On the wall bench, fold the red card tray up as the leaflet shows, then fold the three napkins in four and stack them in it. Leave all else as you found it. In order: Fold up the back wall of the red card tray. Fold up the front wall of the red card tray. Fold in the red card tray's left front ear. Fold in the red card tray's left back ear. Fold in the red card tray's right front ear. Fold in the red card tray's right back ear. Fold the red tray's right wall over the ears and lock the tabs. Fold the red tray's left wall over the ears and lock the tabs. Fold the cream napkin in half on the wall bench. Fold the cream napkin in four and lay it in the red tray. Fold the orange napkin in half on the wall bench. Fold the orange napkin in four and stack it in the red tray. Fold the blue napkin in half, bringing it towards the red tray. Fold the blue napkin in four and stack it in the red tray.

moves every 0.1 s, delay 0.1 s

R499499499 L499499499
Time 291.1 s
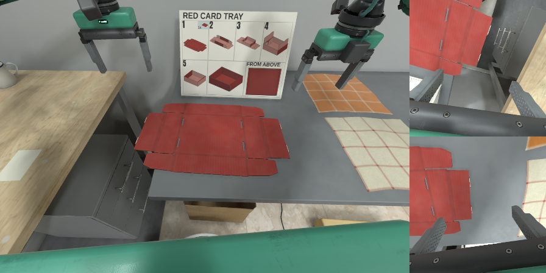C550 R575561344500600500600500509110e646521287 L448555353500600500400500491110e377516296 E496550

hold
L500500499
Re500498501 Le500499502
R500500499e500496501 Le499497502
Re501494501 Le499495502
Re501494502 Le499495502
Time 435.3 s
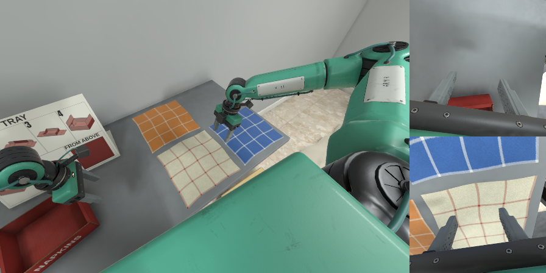C552 R532639361479597487551499414069e624553337 L422630306523597511542500409069e350539239 E476552

hold
hold
hold
hold
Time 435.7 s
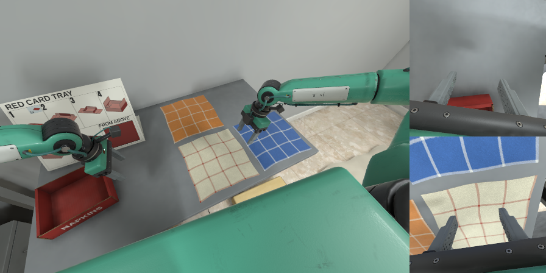C553 R544639357478597489543499410069e634552325 L430630314524597509534500406069e352539254 E481553

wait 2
R500502499 L513500502500499500500
R499504498 L525501506
R500507498 L534502509500499500500
R500508498 L536502509500498500500e520499535
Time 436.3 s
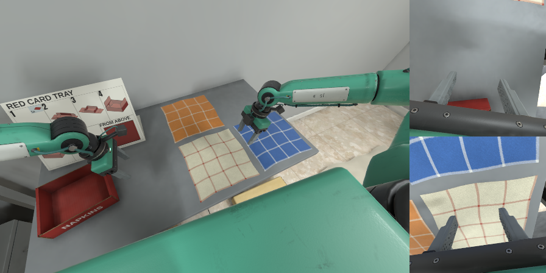C553 R544640357478597489543499410069e633553325 L436630316524597509534500406069e356539263 E481553

R500508498 L538504509e525499538
R499508498 L540505510500498500500e528502539
R499508498 L543508510500498499500e532506540
R499509497 L545510510
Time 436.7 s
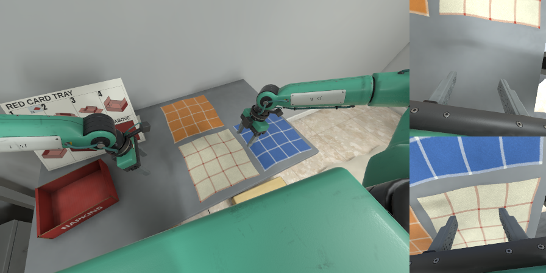C553 R544644357478597489543499410069e632554326 L453632321523597509537500407069e367539279 E481553

R499510497500500501500 L544515510501498500500
R499510497 L542518509501498500500
R499509498 L539520508500498499500
R499508497 L535522507e533519526
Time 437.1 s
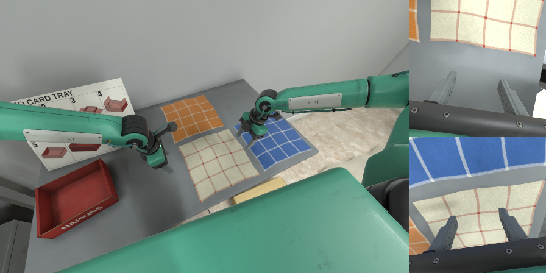C553 R543648356477597489543500410069e631556327 L471639325523597510539500408069e381546294 E481553

R499508497 L531523506501498500500
R499507498 L528522506501498500500
R499506498 L525521505
R499505498 L522518504500499499500
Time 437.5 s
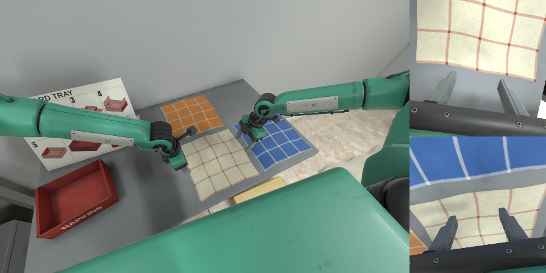C553 R543652356477597489543500410069e631556327 L482648328523597511541500409069e391551300 E481553

L513511501
hold
L499499499
hold
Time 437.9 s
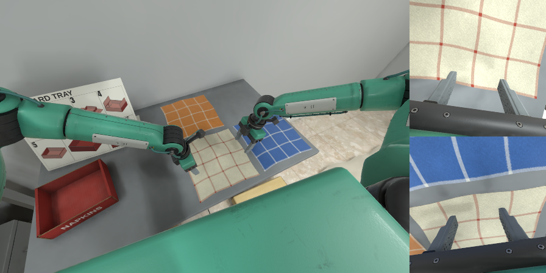C553 R543653356477597489543500410069e630557327 L488653330524597511542500409069e396556304 E481553

hold
hold
R499508498 L499507500
R498516497 L499516500
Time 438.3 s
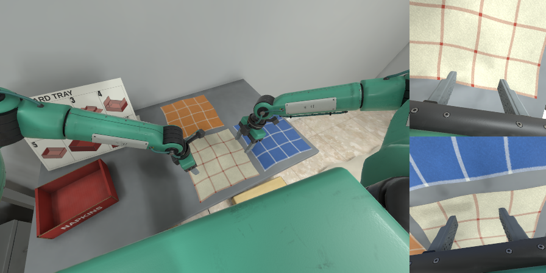C553 R543653356477597489543500409069e630557328 L488653330524597511542500409069e396556304 E481553

R498519496 L499520500e505512502
R498517496 L500518500
R499511497 L500511500
hold
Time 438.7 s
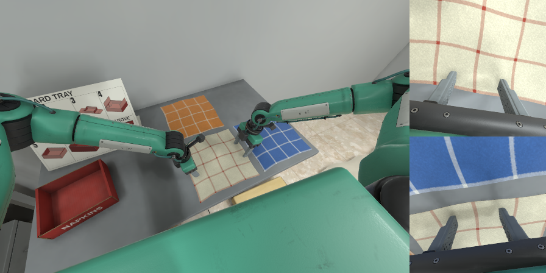C553 R542662355477597489543499409069e628560330 L488662331524597511542500409069e398562304 E481553

hold
hold
hold
R499502499 L499502499
R499505499 L500505499
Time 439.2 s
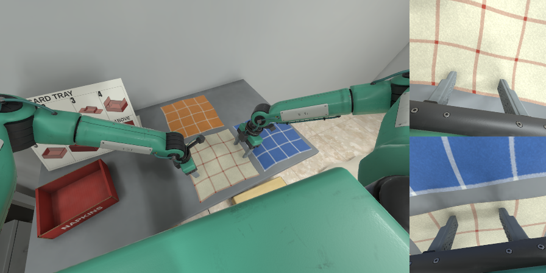C553 R542662355477597489542500409069e628561330 L488662331524597511542500409069e398562304 E481553

R499504499 L500505498
hold
hold
hold
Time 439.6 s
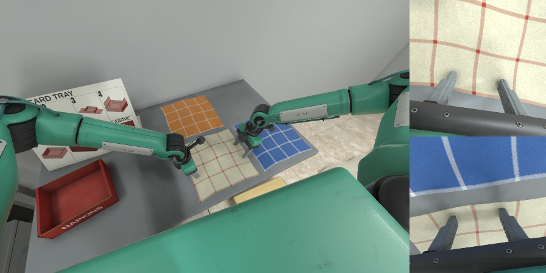C553 R542663355477597489542500409069e627561331 L488664331524597511542500409069e398563305 E481553

R500502499500500500493 L499501499500499500492
R500501499500500500490 L499501499500499500490
R500501498500500500492 L499501499499500500490
L499501498499500500495
L500501498500500500500
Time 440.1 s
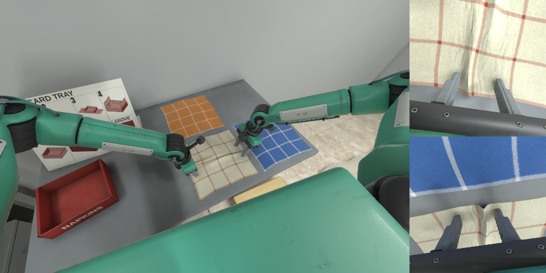C553 R542663355476597489543500409054e627561331 L488664331523597511543500410057e398563305 E481553

hold
hold
R500501498500500500492 L499501498499500500492
hold
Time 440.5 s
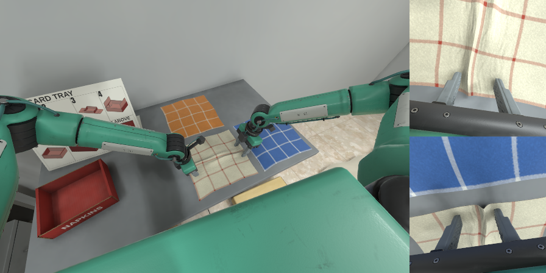C553 R542663355476597489543500409054e627561330 L488664331523597512543500410055e398563305 E481553

L499501499500500500500
hold
hold
R500501499500500500492 L499501498500500500492
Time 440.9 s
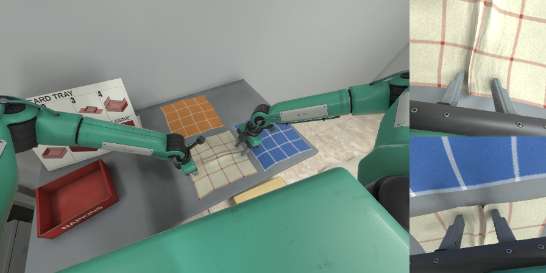C553 R542663355476597489543500409046e627561330 L488664331523597511543500410046e398563305 E481553

hold
hold
hold
R500501498500500499493 L500501499499500500492
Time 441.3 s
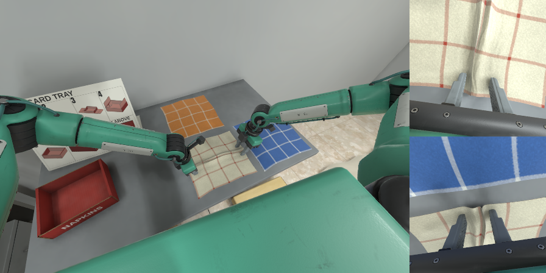C553 R542663355476596489543500410038e627561330 L488664331523597512543501410039e398563305 E481553

hold
hold
hold
R500501499500500500492 L499501499500500500492
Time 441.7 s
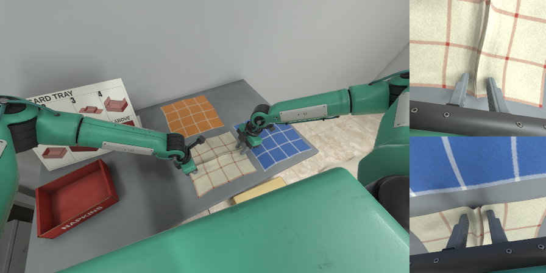C553 R542663355477597489543500410031e627561331 L488664331523597511543500410031e399563305 E481553

hold
hold
hold
R500501498500500500492 L499501498500500500493
hold
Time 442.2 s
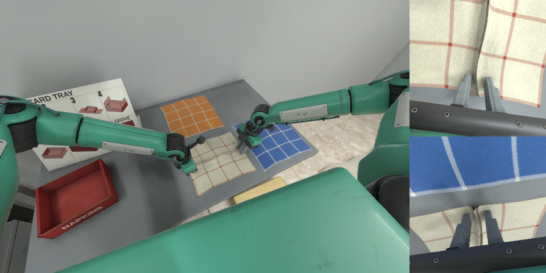C553 R542663355477597489543500410015e627561330 L488664331523597511543500410016e399563305 E481553

hold
hold
R500501499500500500494 L499501499500500500493
hold
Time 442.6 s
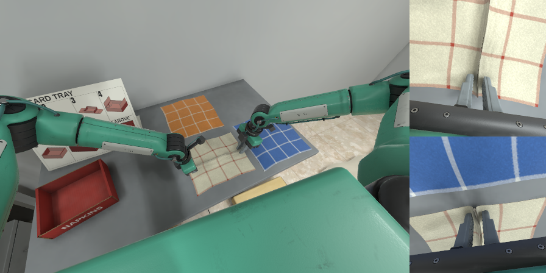C553 R542663355476597489543500410009e627561330 L488664331523597511543500410008e398563305 E481553

R500501499500500500497
hold
R500501498500500499506
hold
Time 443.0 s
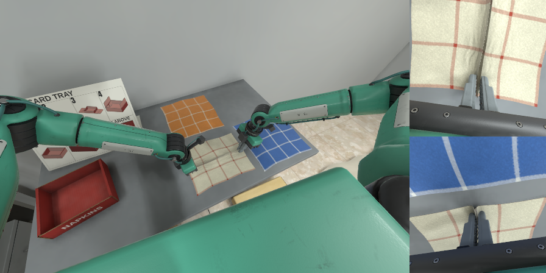C553 R542663355476596489543500410003e628561330 L488664331523597511543500410007e398563305 E481553

hold
hold
R500501498500500500495 L499501498500500500495
hold
hold
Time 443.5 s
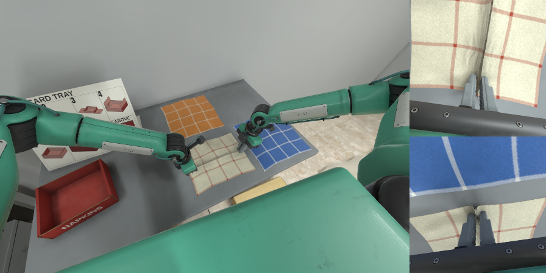C553 R542663355476597489543500410003e627561330 L488664331523597511543500410003e398563305 E481553

hold
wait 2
R500496499 L500496499
R500491499 L500491499
R500484498e503492498 L500485498
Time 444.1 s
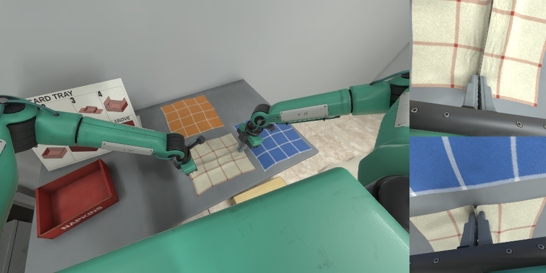C553 R542662355477597489543500410003e628560330 L488662331523597511543500410003e398562304 E481553

R500479496 L500480496
R501475495 L500476494
R502473494 L501473494e497482500
R503472493e504494496 L503471493e499479499
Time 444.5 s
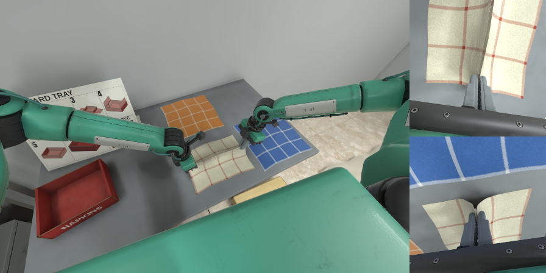C553 R543652353477597489543500410003e632556326 L489653329523597511543500410003e397556304 E481553

R503471491 L504471491e498479499
R504471489 L504472489e497483498
R505471488 L504472487e498483498
R505474486 L505475485e501484499
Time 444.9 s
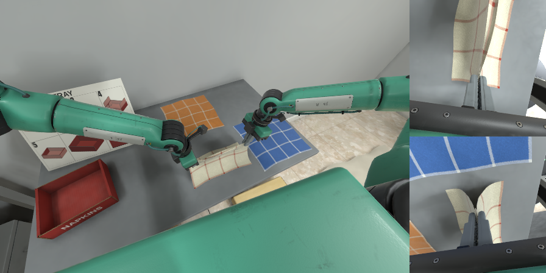C553 R545640349476597489543500410003e637553320 L491641325523597511543500410003e396548303 E481553

R505477486 L505477486
R505483486 L505482486
R505486487 L505486487
R503492492 L503492492
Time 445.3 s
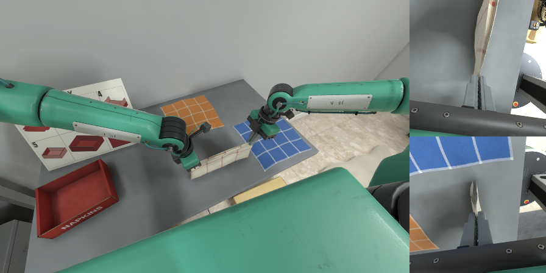C553 R547633345476597489543500410003e640553316 L493634321523597511543500410003e396543303 E481553

R501497496 L500497496
hold
L499500499
hold
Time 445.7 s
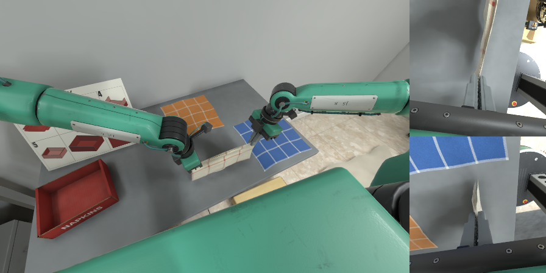C553 R547632344476597489543500410003e642553314 L494633320523597511543500410003e397542303 E481553

hold
hold
hold
hold
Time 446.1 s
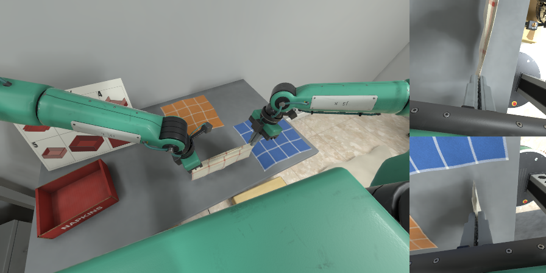C553 R547632344476597489543500410003e642553314 L494633320523597511543500410003e397542303 E481553

hold
hold
hold
hold
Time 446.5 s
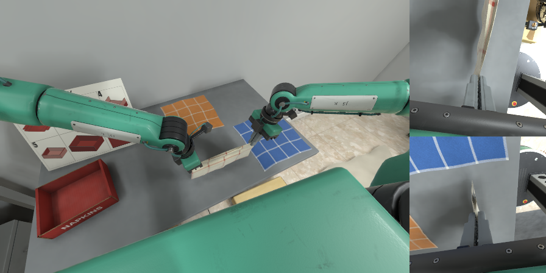C553 R548632344476597489543500410003e642553314 L494633320523597511543500410003e397542303 E481553

hold
hold
hold
hold
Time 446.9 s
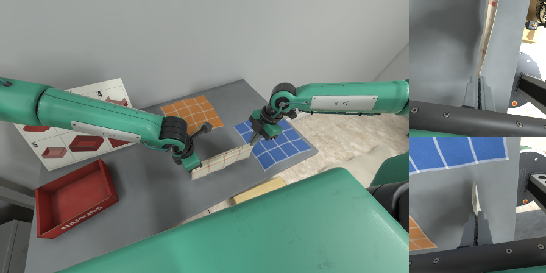C553 R547632344476597489543500410003e642553314 L494633320523597511543500410003e397542303 E481553

hold
hold
hold
hold
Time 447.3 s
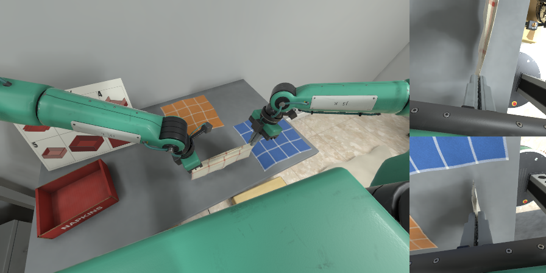C553 R547632344476597489543500410003e642553314 L494633320523597511543500410003e397542303 E481553

hold
R497502505498500499500 L496503505498500499500
R494506512496500498500 L492507512496500498500
R491510518493500496500 L489511517493500497500
R490513521491500495500 L488513520490500495500
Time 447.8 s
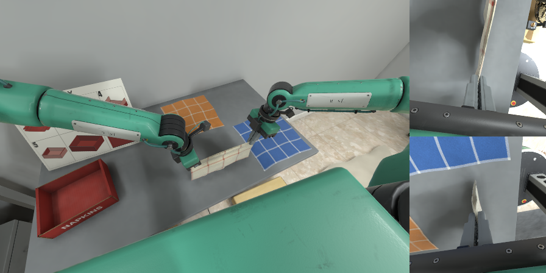C553 R546634347478596485543495410003e636552321 L492635323525597507543496410003e393546302 E481553

R490516522488500494500 L488516521488500494500
R490518522486500493500 L488519522486500494500
R490520522486500493500 L488521521485500494500
R490522522486500493500e456508535 L488522521485500493500
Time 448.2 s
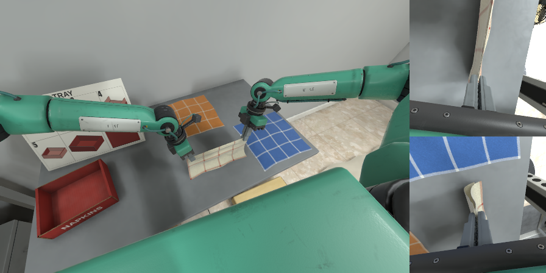C553 R542640355485594469542478412003e626553332 L488641331532594492542479412003e391556301 E481553

R491522520485500492500 L489522520485500493500
R491522519485500492500 L489523519485500493500
R492522518486500493500 L489522518485500494500
R492520517486500493500 L491520516485500494500
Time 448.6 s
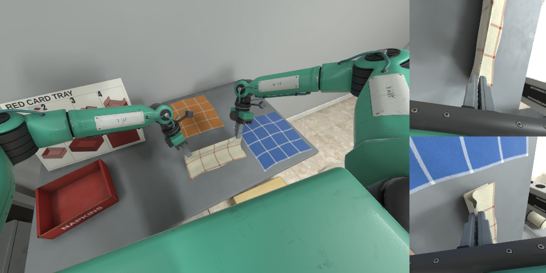C553 R538651365496585447538452421003e603560347 L483652341543585470537453420003e394575300 E481553

R493517516485500492500 L492518515484500494500
R494515514485500492500 L492516514484500493500
R495511511487499493500 L492511511486500494500
R496507508488499494500 L494507507488500495500
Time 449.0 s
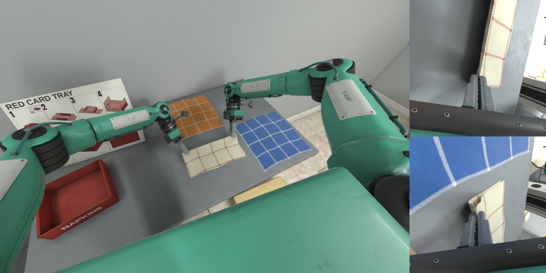C553 R535658372503573432532435431003e588568352 L480658347550573454532435431003e402585301 E481553

R497503504492500496500 L496504503491501497500
R499500501496500497500 L498501501495501498500
R500499500
hold
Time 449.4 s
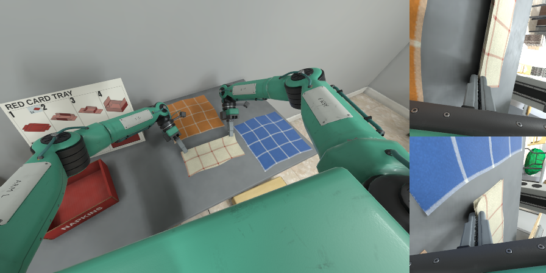C553 R533660374507563423528425441003e577575353 L479661350555563445528425441003e410590302 E481553

L499499498
hold
R500498499500500500510 L499499498500500500510
R500496499 L499497499
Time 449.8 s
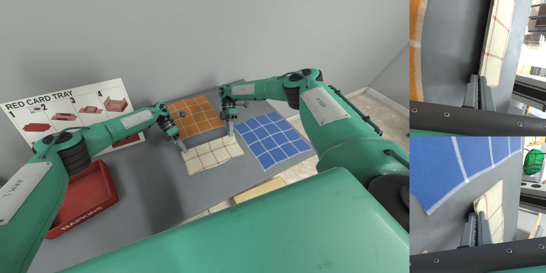C553 R533660375507563423528424441003e576576353 L479661350555563445528424441004e410591303 E481553

R500494499500500500510 L499495500500500500507
R499493501 L498493501
R499492504501500500500 L496492503
R498488509502499501500 L493489506502500501500
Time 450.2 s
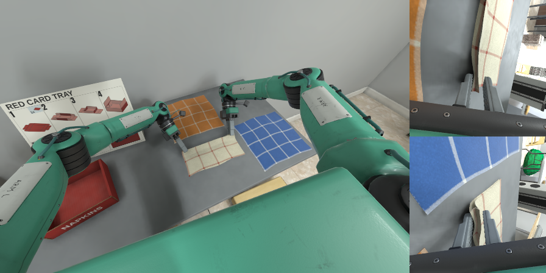C553 R533659375507563423528424441018e576575353 L478659351555563445528424441019e410590303 E481553

R498484513504500502512 L489485509505500502512
R498482514508500503500 L488481510508500504500
R499479514512500505515e512478501 L488479509511500505514
R502475510514500506500 L490475504514500506500
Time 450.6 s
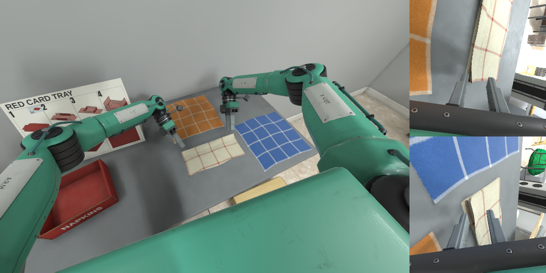C553 R533652381505570428531431435040e579568354 L474653355552570450531431435040e405582303 E481553

R504474506514500506500 L492474500514500506500
R503482502509500504500 L495482498509500504500
R501493500503500502500
R499499499
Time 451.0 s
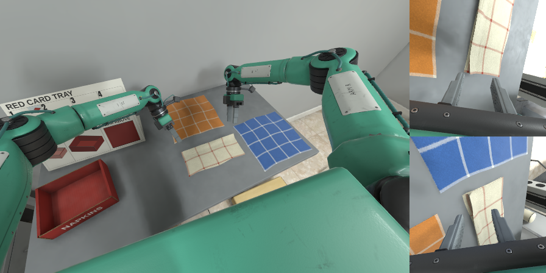C553 R534644384500580440535444425045e588560353 L472645356547580462535444425045e397574302 E481553

L499500500500500500500
R499499498
hold
hold
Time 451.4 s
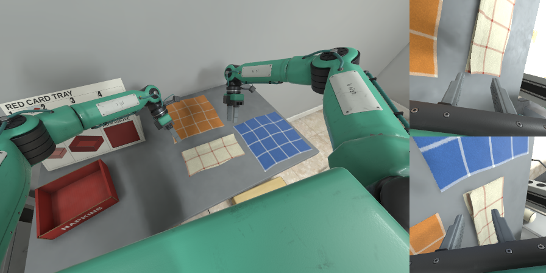C553 R534644384500580440535444425045e588560352 L471645356546580462536444425045e397574301 E481553

R500499498 L500498498
R501499498
hold
L499499498
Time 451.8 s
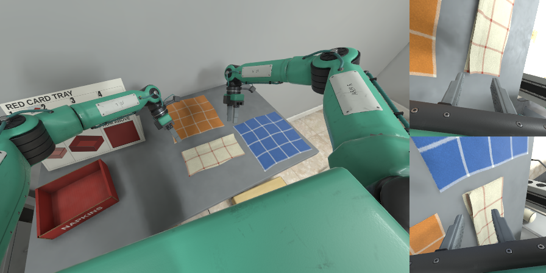C553 R534644384499580440535444425045e589561352 L472645356546580462536444425045e397574302 E481553

hold
hold
R498497494503494501500 L489495493502500502505
R498496490505489503503 L479491486504499505510e479483493
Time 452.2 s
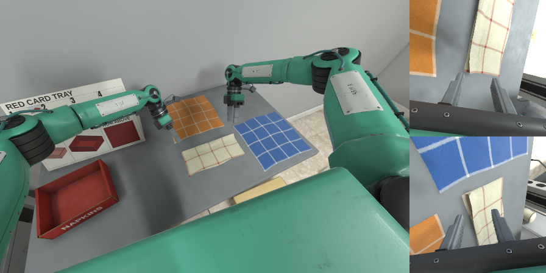C553 R534644384499580440535444425045e589560352 L471645356546580462536444425045e397574301 E481553

R497495487506486504500 L473488482506499506500
R498495486506486504504e504491499 L473488481505499506505
R498495487506486504500 L471488481505499506500
R498496487506486504500 L469488480505500507506
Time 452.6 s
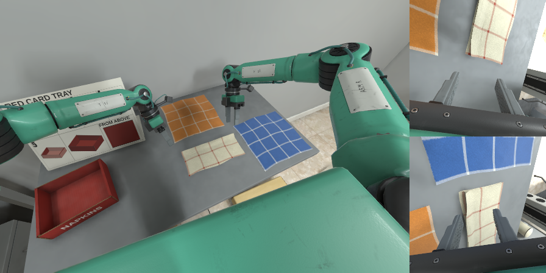C553 R533643379506585448553453430050e593556351 L461640349539587469541453422060e383564294 E481553

R496496486506486504500 L466489477505500507500
R496495485506486504503 L464488476504499506504
R496495485506486504500 L461488474504499506500
R496495484506486504500 L459489473505499506505
